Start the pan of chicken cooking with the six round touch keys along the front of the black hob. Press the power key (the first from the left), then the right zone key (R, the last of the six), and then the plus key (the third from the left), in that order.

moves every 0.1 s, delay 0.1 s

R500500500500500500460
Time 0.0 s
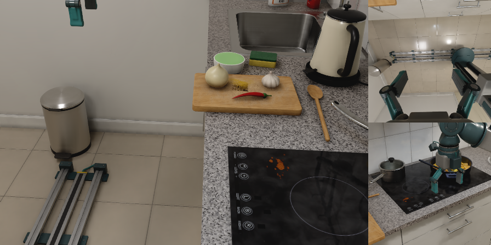C534 R449571455500600500493500400096e436525436

R504501499500500500460
R510502499500500500460
R522505497500500500460
R535507495500500500460
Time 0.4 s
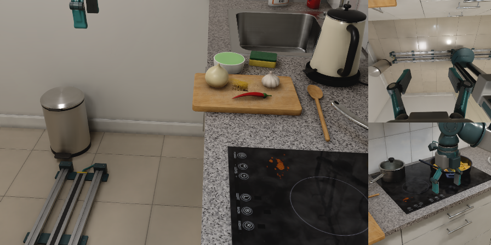C534 R451571455500600500493500400077e438525436

R548511492500500500460
R557515490500500500460
R562519490500500500460
R563522490
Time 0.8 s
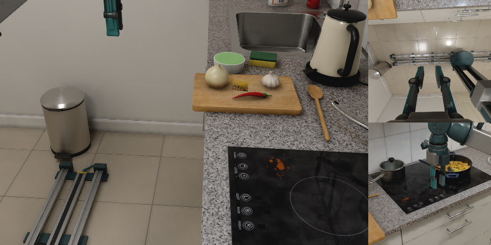C534 R467576452500600500493500400019e451528435

R563524490
R562526490
R560529490
R559532490
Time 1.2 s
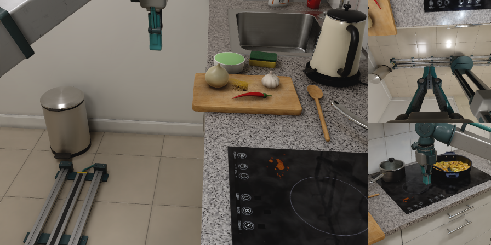C534 R489584449499600500493500400000e471535432

R557535491
R555538491
R552542491
R550545492
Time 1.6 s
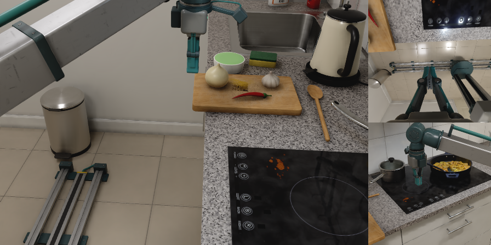C534 R509596446499600500493500400000e489545430

R547548492
R543552493
R538554494
R532556495
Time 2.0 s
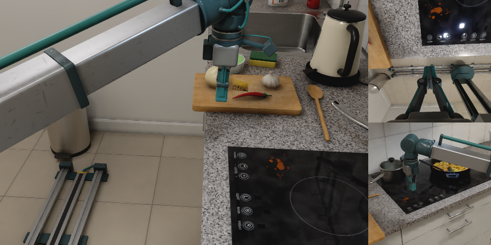C534 R525614443499600500493500400000e505559428

R525553496
R519547497
R512536498
R507526499
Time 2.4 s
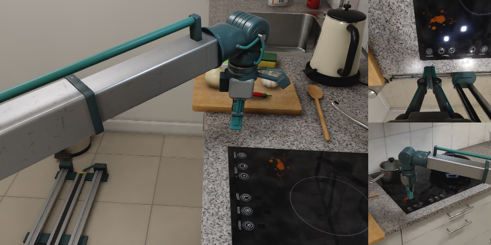C534 R534631442500600500493500400000e514576427

R504515499
hold
hold
hold
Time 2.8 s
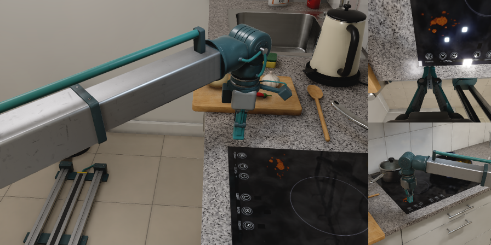C534 R535637442500600500493500400000e515582427

R500501500
R503506500
R507512500
R510522500
R510528500
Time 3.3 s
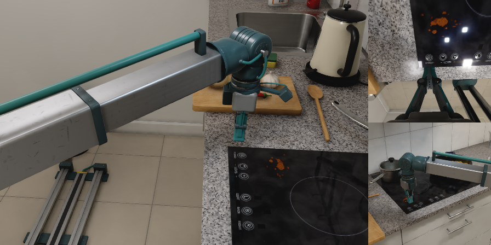C534 R536639442500600500493500400000e516584427

R508528500
R505523500
R502514500
R500509500
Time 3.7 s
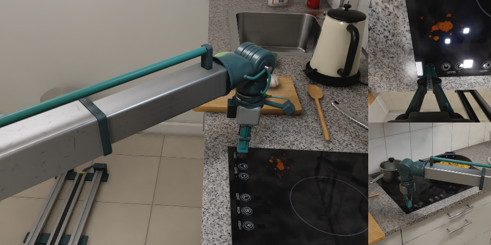C534 R539648442500600500493500400000e519592427

R500506500
R500505500
R500504500
R500503500
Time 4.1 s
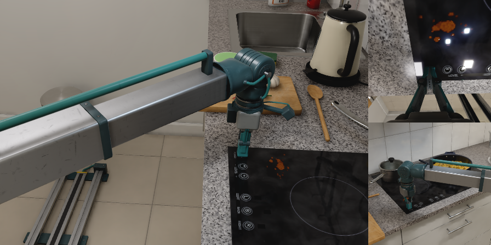C534 R539650442500600500493500400000e519594427

R500503500
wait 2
R500495500
R500487498
R499480487
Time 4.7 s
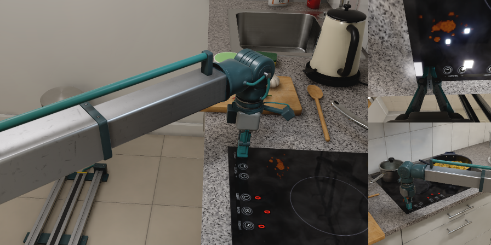C534 R539650442500600500493500400000e519594427

R498479474
R497483457
R496487446
R495492438
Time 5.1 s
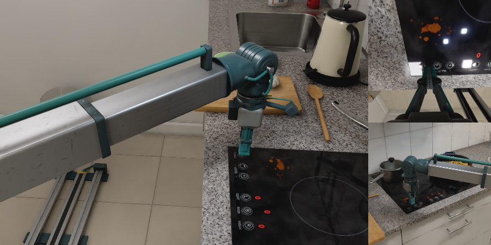C534 R539644434500600500493500400000e518588420

R495496435
R495501435
R495503435
R496506439
